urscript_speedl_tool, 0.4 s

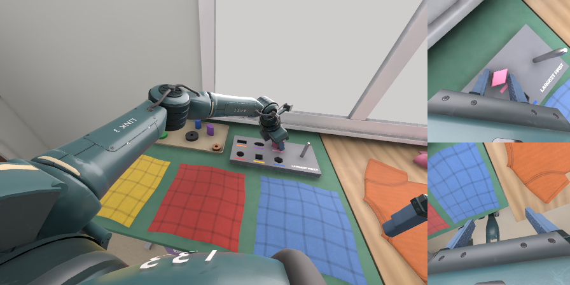R 357 288 83, 0 100 0, 91 0 -41, 110. L 260 431 484, 47 87 17, 32 1 -95, 40. Base. Head 24 41. Camera 1253, 0 66 75, 100 0 0

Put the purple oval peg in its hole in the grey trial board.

speedl(in_tool([0.000, 0.000, 0.000, 0.00, 0.00, 0.00]), a=5) # right
rq_move(0) # right
speedl(in_tool([0.031, -0.008, -0.068, 0.03, -0.01, -0.08]), a=5) # left
rq_move(163) # left
set_base([0.000, 0.000, 0.000])
set_head([0.00, 0.00])
